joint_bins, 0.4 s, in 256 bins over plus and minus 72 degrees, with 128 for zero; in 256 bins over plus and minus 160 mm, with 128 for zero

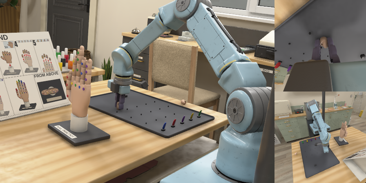R joints 27 52 24 88 -40 53 -81, 625 -129 22, 0 0 -100, 96 -28 0, 18. Torso joints 503. Base. Camera -269 901 466, 60 -75 -27, -76 -64 10

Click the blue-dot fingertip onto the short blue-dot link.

126 120 128 129 131 136 131 0 128 128 128 128
